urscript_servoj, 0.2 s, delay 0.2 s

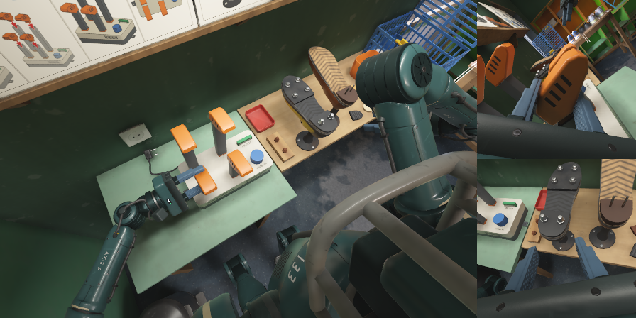R joints 127 -9 100 137 -88 -105 33, 329 -374 258, 68 34 -65, 44 -90 -1, 52. L joints 40 66 -56 110 -16 47 -154, 408 126 206, 7 -100 0, -55 -4 -83, 43. Torso joints 368. Base. Camera 169 149 797, 37 -21 -90, -45 -89 2
servoj([2.2101, -0.1636, 1.7428, 2.3944, -1.5312, -1.8247, 0.5682]) # right
rq_move(135) # right
servoj([0.6986, 1.1554, -0.9736, 1.9152, -0.2770, 0.8254, -2.6952]) # left
rq_move(155) # left
set_torso([0.368])
set_base([0.000, 0.000, 0.0000])

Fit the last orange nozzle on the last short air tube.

servoj([2.2102, -0.1655, 1.7429, 2.3949, -1.5307, -1.8242, 0.5695]) # right
servoj([0.6781, 1.1485, -0.9748, 1.8995, -0.2807, 0.8323, -2.7172]) # left
rq_move(183) # left
set_base([0.000, 0.000, 0.0002])
